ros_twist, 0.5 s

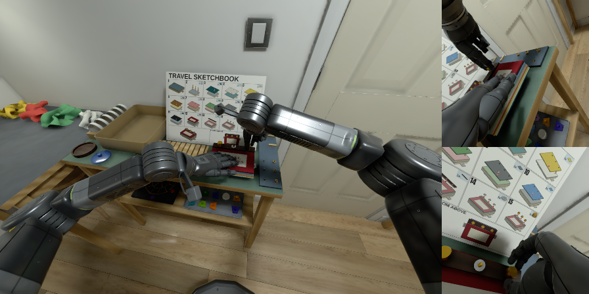R 589 -66 880, -1 5 -100, 93 -37 -2, 21, tips 14 29 124, 24 66 126, 6 64 125, -9 40 64, -21 39 58. L 454 55 832, 9 -8 -99, -67 73 -12, 30, tips 56 -104 75, 27 -143 96, 4 -153 101, -18 -145 98, -40 -123 85. Base. Head 4 33. Camera 172 7 1257, 73 6 -68, 7 -100 -1

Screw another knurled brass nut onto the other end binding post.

right_twist: {linear: {x: -0.001, y: -0.001, z: -0.002}, angular: {x: 0.01, y: -0.08, z: 1.90}}
right_gripper: {position: 0.021}
right_thumb: {thumb_x: 0.000, thumb_y: 0.000, thumb_z: 0.000}
right_index: {index_x: 0.000, index_y: 0.000, index_z: 0.000}
right_middle: {middle_x: 0.000, middle_y: 0.000, middle_z: 0.000}
right_ring: {ring_x: -0.001, ring_y: 0.001, ring_z: 0.003}
right_little: {little_x: 0.000, little_y: 0.000, little_z: 0.002}
left_twist: {linear: {x: 0.000, y: 0.000, z: 0.000}, angular: {x: 0.00, y: 0.00, z: 0.00}}
left_gripper: {position: 0.015}
left_thumb: {thumb_x: 0.000, thumb_y: 0.000, thumb_z: 0.000}
left_index: {index_x: 0.000, index_y: 0.000, index_z: 0.000}
left_middle: {middle_x: 0.000, middle_y: 0.000, middle_z: 0.000}
left_ring: {ring_x: 0.000, ring_y: 0.000, ring_z: 0.000}
left_little: {little_x: 0.000, little_y: 0.000, little_z: 0.000}
cmd_vel: {linear: {x: 0.000, y: 0.000}, angular: {z: 0.000}}
head: {pan: 0.00, tilt: 0.00}
